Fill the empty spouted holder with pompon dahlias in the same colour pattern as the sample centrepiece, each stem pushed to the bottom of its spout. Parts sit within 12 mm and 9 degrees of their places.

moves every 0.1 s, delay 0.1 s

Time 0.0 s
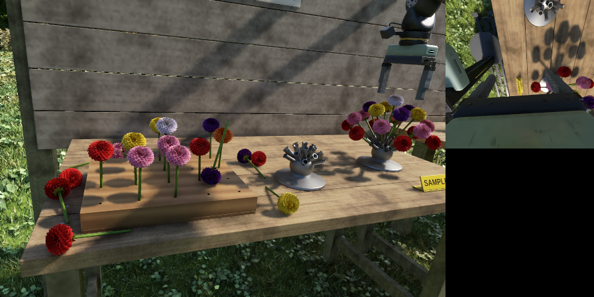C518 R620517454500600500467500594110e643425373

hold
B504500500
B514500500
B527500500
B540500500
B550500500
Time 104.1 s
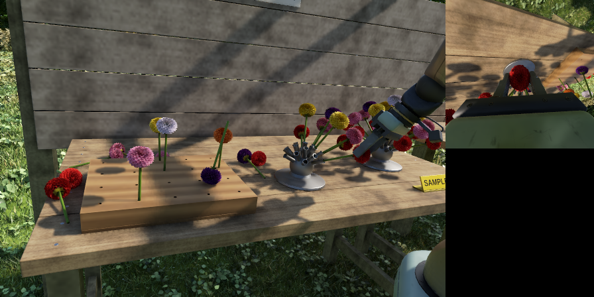C518 R594558440453585524427478436041e600448362

R496502504
hold
R499501501
hold
hold
R500500500
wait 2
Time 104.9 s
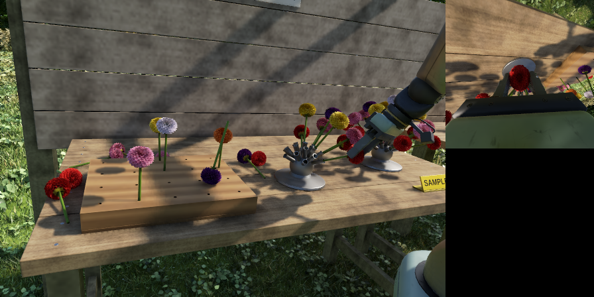C518 R592559442453585525427478436041e599448365

hold
R500500500500500500522
hold
hold
hold
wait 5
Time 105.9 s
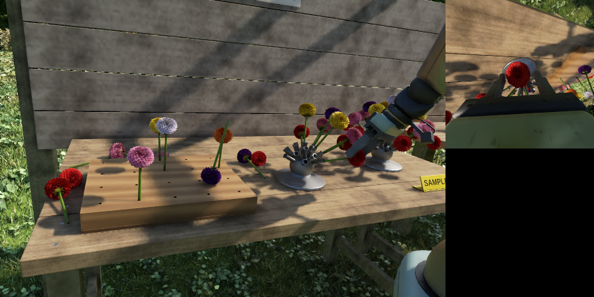C518 R592559442453585525427478436063e599448365

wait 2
R500499500
R501496499
R505490497
R509483495500499500500
R512477493500498498500
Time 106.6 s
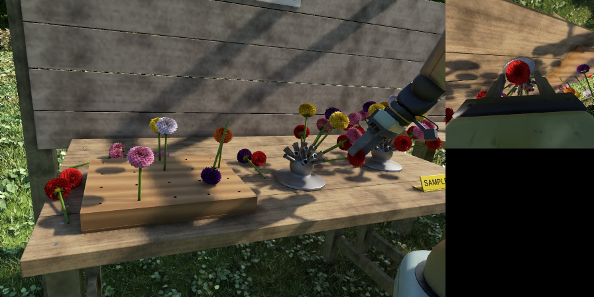C518 R594556441453585525427478436063e600448362

R508474490499496495500
R495474485499492490500
R482476484500488485500
R474477483502485481500
R469479484504483480500
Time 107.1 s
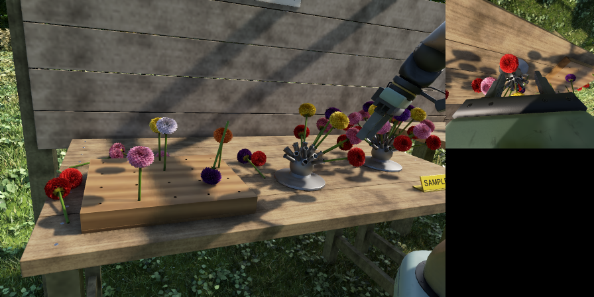C518 R591542434466592519434491425063e610446345

R465482484505481480500
R464486486506480481500
R465488488508479482500
R466490489510478484500
R465492490511478485500
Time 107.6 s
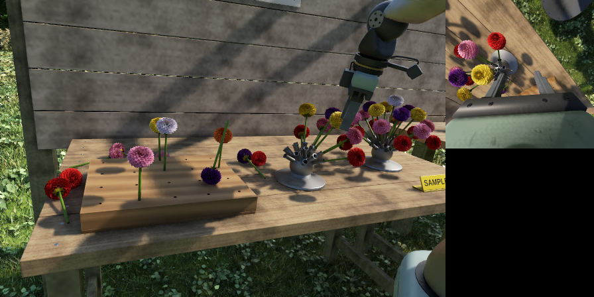C518 R572533426493597525469522407063e614447335

R465494491511478485500
R465495492512477486500
R466496493512477487500
R466497493512477488500
R466498493513476489500
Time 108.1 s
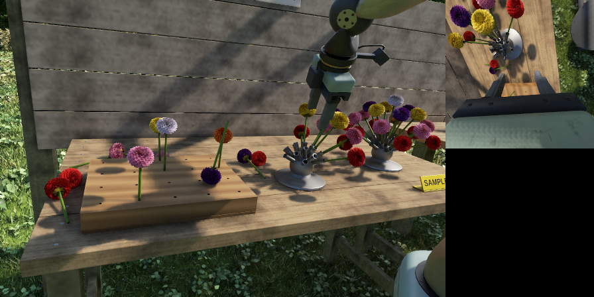C518 R553530421503588547519545413063e613447335

R466499492513475490500
R466499492513475490500
R466500493513476490500
R465501492512476491500
R465502491512475492500
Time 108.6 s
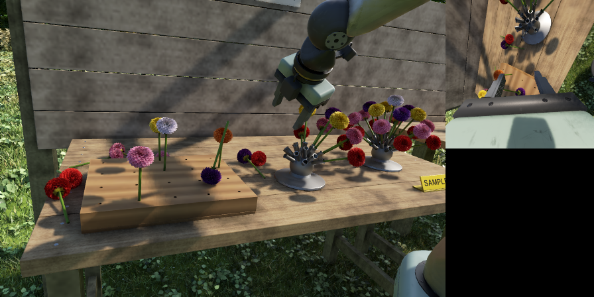C518 R534530416492574567563556446063e609446336

R465502491512474492500
R465502490512474492500
R465504489511474492500
R465504488511474492500
R464505488510474492500
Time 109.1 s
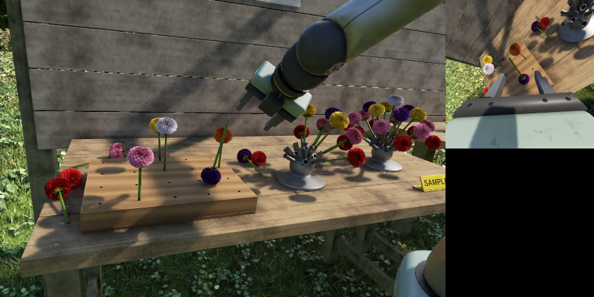C518 R514531410467561572586550497063e604446339

R464505488510474492500
R465506487509473492500
R465507486509473492500
R465507485509474492500
R464508484508474492500
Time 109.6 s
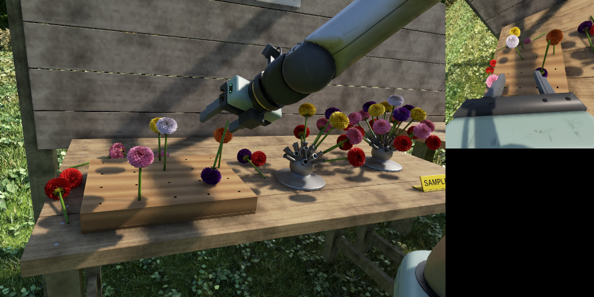C518 R497534403444556562583534544063e597446345

R465509484507473491500
R466510485507473491500
R468510485507474491500
R471509487506477491500
R478508491505482493500
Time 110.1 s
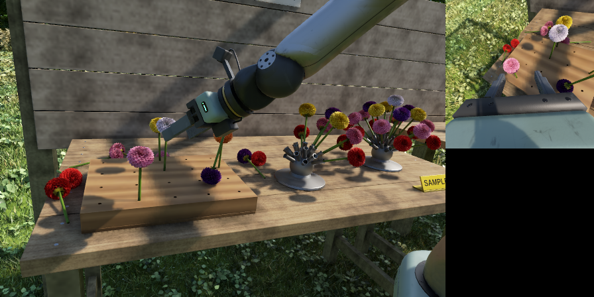C518 R476540393428560535550511586063e587448353

R486506496503488496500
R493503499501493498500
R497501499501497499500
hold
R500500499500500500500
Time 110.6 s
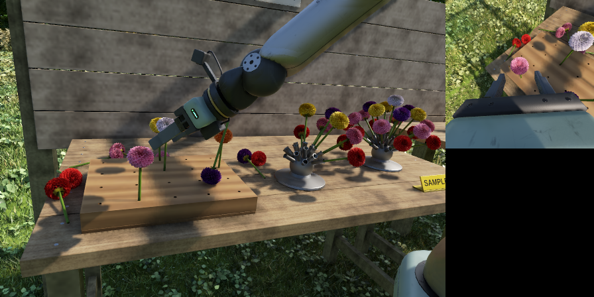C518 R471543392427563525536504593063e582449358

hold
R498501501
R492506503e494504513
R487511505499500500496e488507521
R483516508e483510525
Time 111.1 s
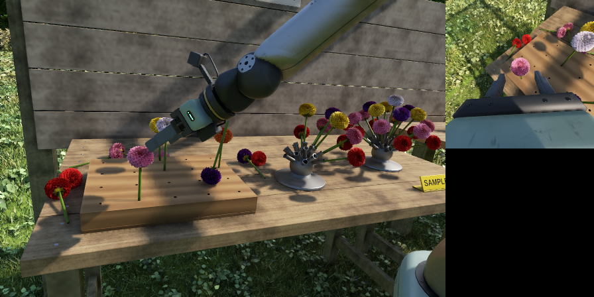C518 R468545392427563525536504593063e581450361

R480517507499499500496
R480517507
R483514506
R487511504
R492507503
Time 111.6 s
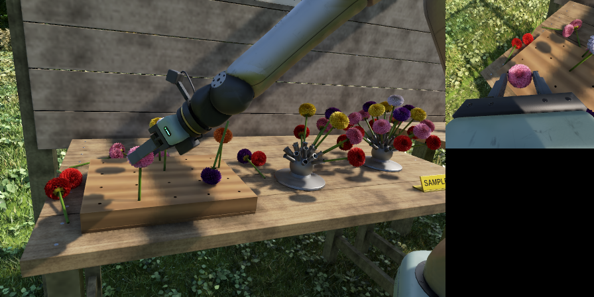C518 R458553396427564524535505593055e570456372

R496503501
hold
hold
R501500500500501500496
hold
R500500500500500500496
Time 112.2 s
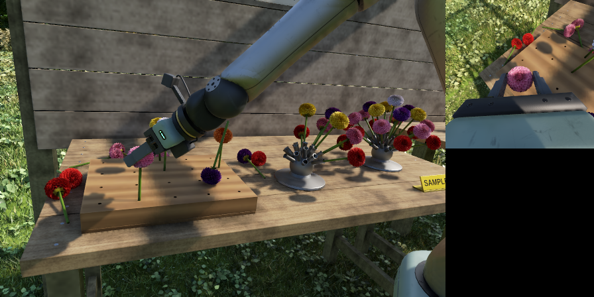C518 R457555396427564524536505593052e568458374

hold
R500499500500500500496
R500498500
R500495500500500500496
R500489501
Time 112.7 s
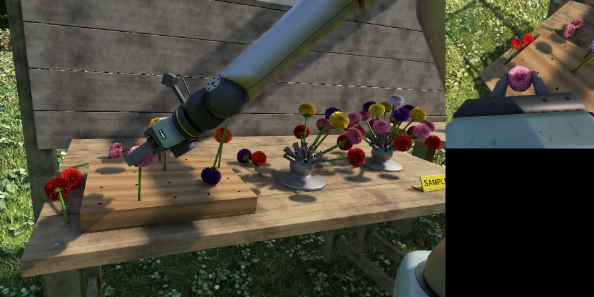C518 R457554396427564524536505593049e568458373

R500482501500500500496
R500476501
R501475501501500500496
R501480500
R500487500500500500496
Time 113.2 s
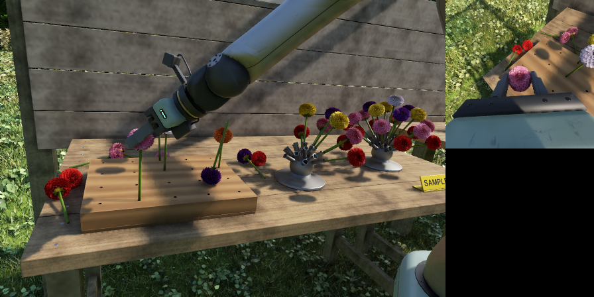C518 R457544397427564525536505593046e571454364

hold
R500499501500500500496
hold
R500500500500500500506
R501498501
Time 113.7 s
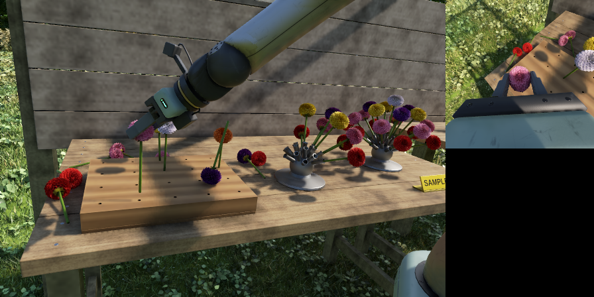C518 R457541397427564525536505593043e571453360

R503493506500500500506
R507485514
R514476524e513494494
R520468532500500500506e518494496
R526465538
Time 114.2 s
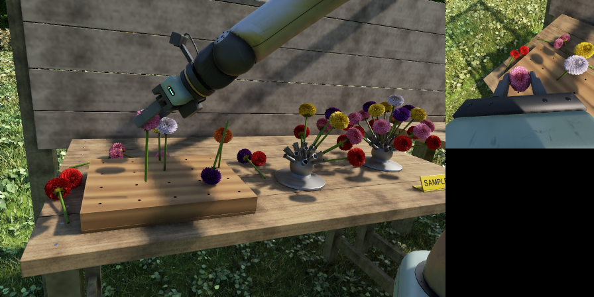C518 R460534403427564525535505593042e575451357

R529466539499500501500
R532468540496501502500
R533471540493502502500
R535475541491502503506
R537480542489503503500
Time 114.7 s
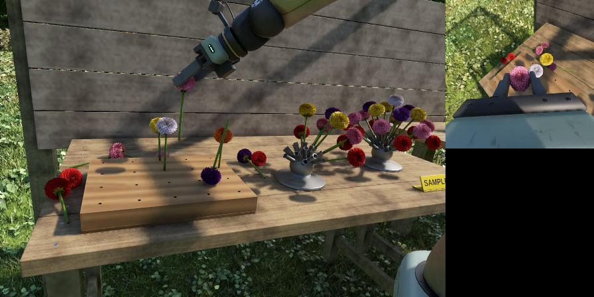C518 R477516425426564522537511592041e585448357

R537485542488503503500
R537490543487504501500
R538496545487505499500
R539501545488505498500
R539506545489506495500
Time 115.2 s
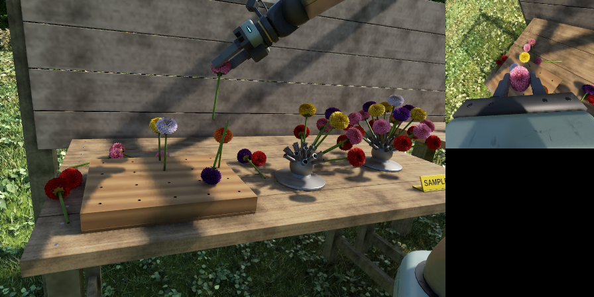C518 R497509449426566512543533584041e584450366

R539511545489507492500
R539515544490508490500
R539519545491509488500
R539522543492509485500
R539526541493510483500e489524537
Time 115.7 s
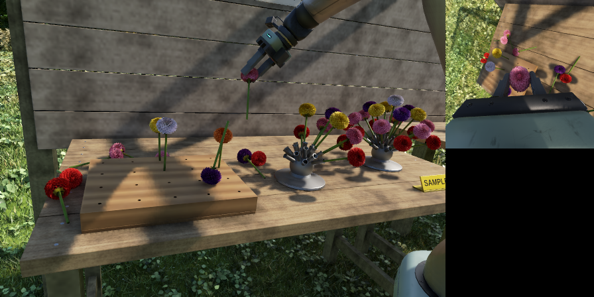C518 R519515475439579507560540570041e577458384

R539528539493511482500e490526536
R539529538494512481500e485531535
R538531535495513480500e478537533
R536531530495514480500e475540530
R532528524496513482500e478539525
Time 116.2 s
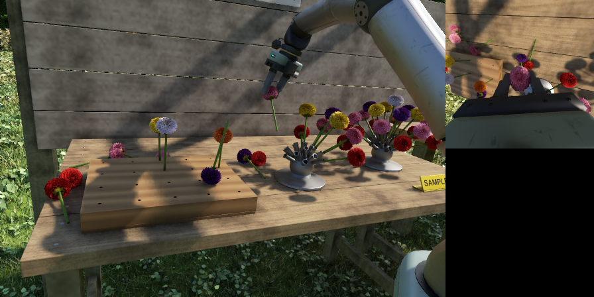C518 R540531497472596506584522549041e569475403

R525523516498511484500e482532518
R515515507499507489500e487521509
R507507501499504494500e492510503
R503503500
R500501500500501499500
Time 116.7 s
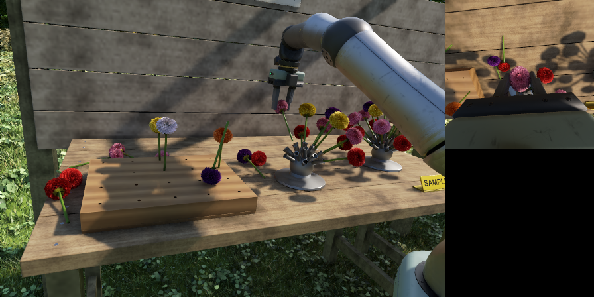C518 R551541504497600505594501534041e560490412

hold
hold
R501502498
R502504496e494499496
R502505494e492499494
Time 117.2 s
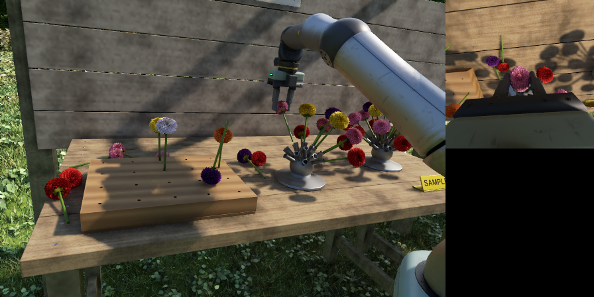C518 R552542504498600505595500532041e559490411

R502507493e491498493
R503508492
R503509490
R504511488
R503511488
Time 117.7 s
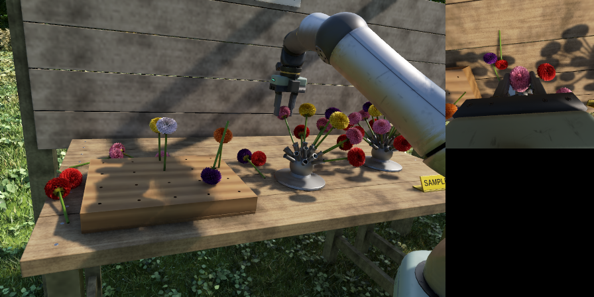C518 R553546500498600505595500532041e555488407

R502508492
R502504496
R501502498
hold
hold
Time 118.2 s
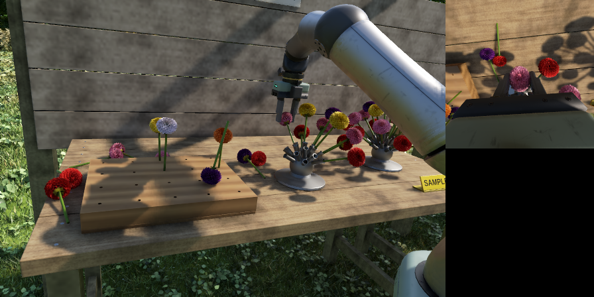C518 R555550496498600505595500532041e553486403

hold
R500500500500500500522
hold
hold
hold
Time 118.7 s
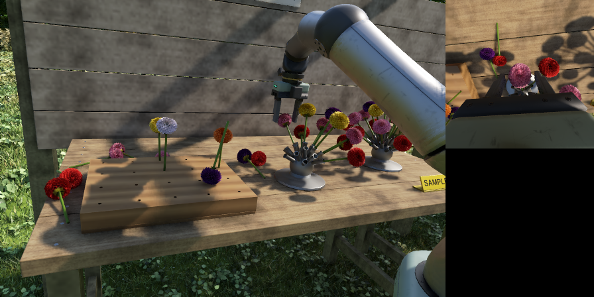C518 R555550496498600505595500532063e553486403

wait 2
R500499500
R500498500
R500493500
R500485500
R500478499500499501500
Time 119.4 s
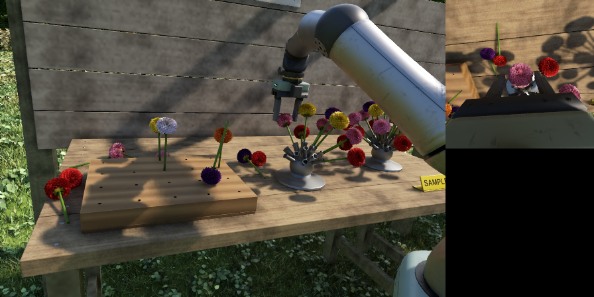C518 R555548496498600505595500532063e553485403

R499474498501497503500
R491476495504493506500
R477481490508487511500
R464486484510483515496
R458488480512482517500
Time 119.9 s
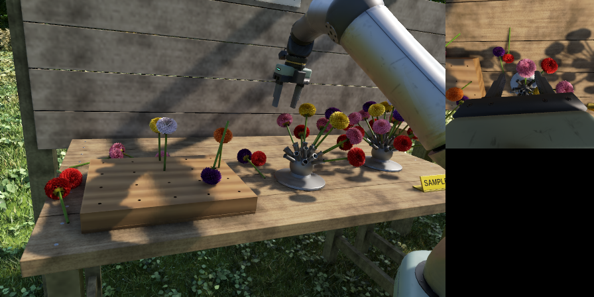C518 R550536493487599510590507543063e556477397

R453490477513484518500
R451490475513486519500
R449491474513488519500
R449491472513490518500
R448491471513493518500
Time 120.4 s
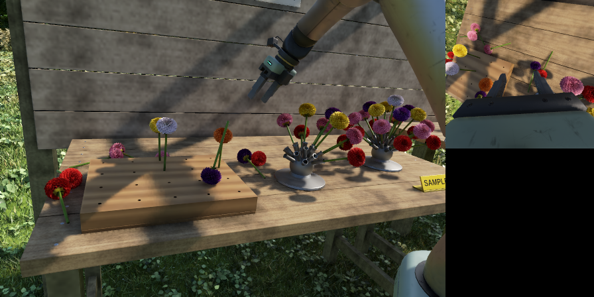C518 R527531482453586522570520569059e562462379

R448491471513495518497
R450492471511497517497
R451494471510500515500
R453495472508502514500
R457496473507503512500
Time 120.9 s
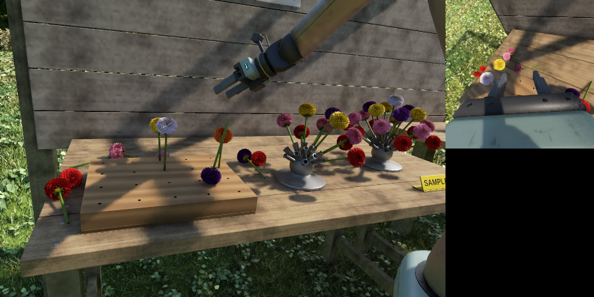C518 R496526463425556534554524580056e570455367

R459497475505505510500
R460499475503506509500
R460502475502507507500
R459503475501508506500
R456505473498509504500
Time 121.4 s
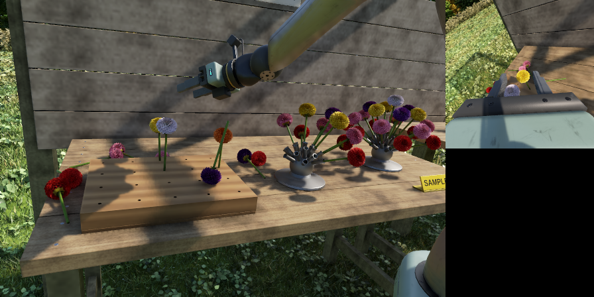C518 R473525448420539546557528577056e565455359

R455509472496510501500
R453513470493509499500
R453517469490508496500
R455522471488506493500
R456526471486503491500
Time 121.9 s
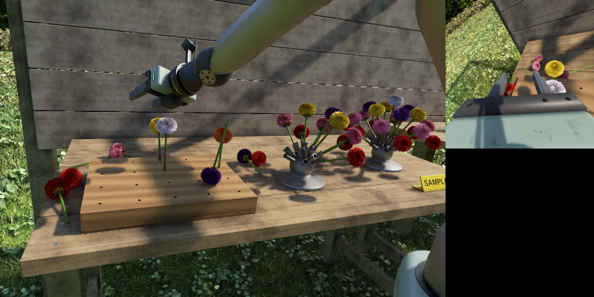C518 R448532432429544554569534563056e550462347

R459530474485501489500
R462533476484498487500
R463537476483494486500
R466539480483491487500
R470540483483490488500
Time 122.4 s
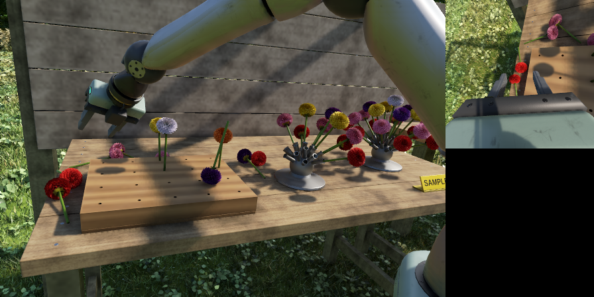C518 R426549416442573537577534554056e537474362

R476538488485490490500
R483530493489491493500
R490520497493493496500
R496510499496496498500
R499504500
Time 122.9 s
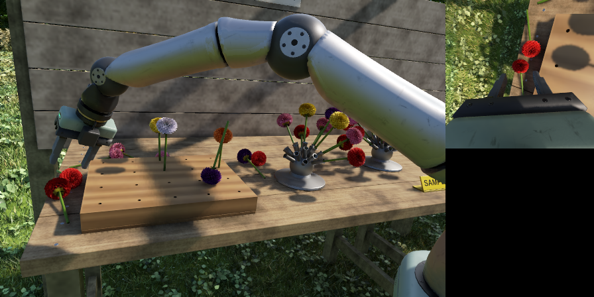C518 R414567410453588509574534558056e526496377

hold
hold
hold
R497506501501501499500
R493514502501501498500
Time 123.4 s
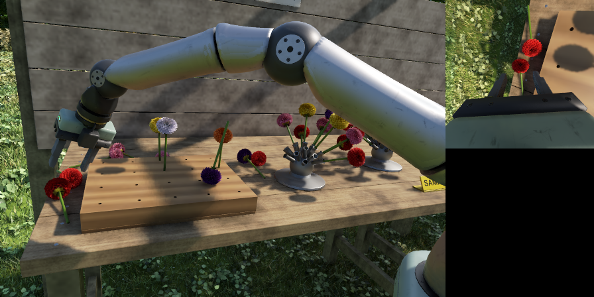C518 R414568410453588508573534559056e526498378

R490521502501501498500
R489524503502501498500
R488525502
R489523503
R492517503
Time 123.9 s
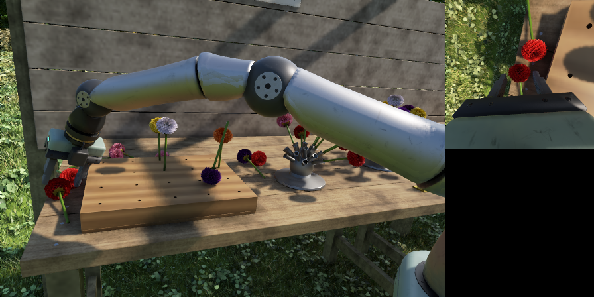C518 R408580411456589510575530558056e519511377

R494512501
R497506500
hold
hold
R500500501500500500496
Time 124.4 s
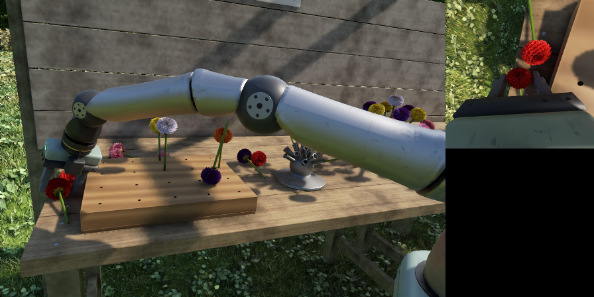C518 R406584412456589510575530558056e516519377

hold
R500501500500500500496
hold
R499500500500500500496
hold
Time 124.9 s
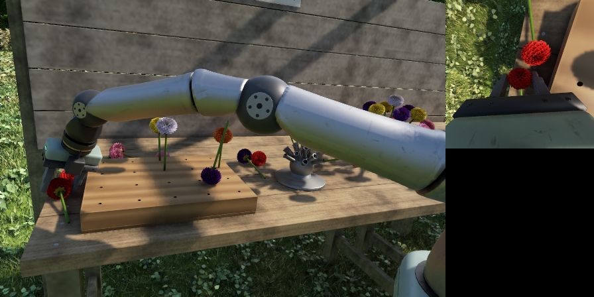C518 R406584412456589510575530558050e516519377

R500500500500500500496
R501499500500500500506
R500496500500500500506
R500490500500500500506
R500484500
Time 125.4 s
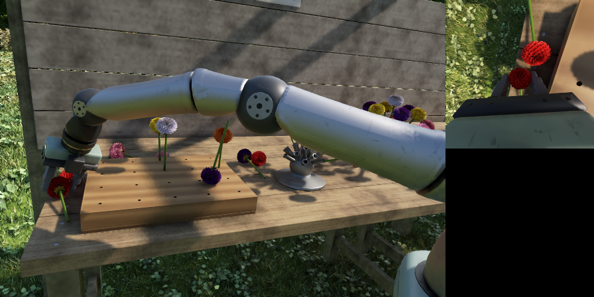C518 R406583412456589510575530558046e516519377

R500480500500500499506
R500479500
R500482500500500500506
R500486500
R500493500500500500506
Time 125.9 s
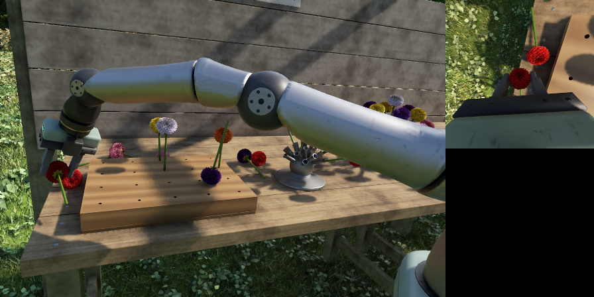C518 R406573412457590510576530558043e517517377

hold
R500501500500500500506
hold
R500498501500500500506
R503492502
